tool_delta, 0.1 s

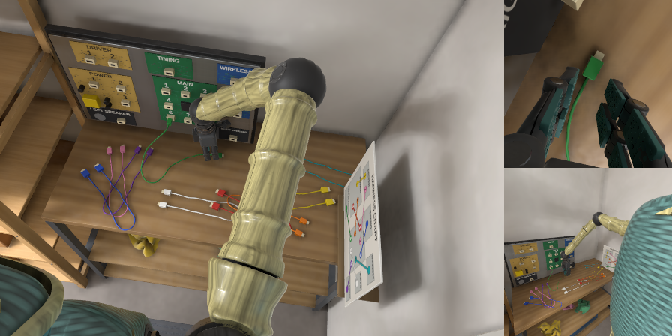R -58 1154 762, 10 100 1, 14 0 -99, 33. Camera 1954, 7 85 52, 100 -8 0

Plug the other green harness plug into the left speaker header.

R501499512500500500500
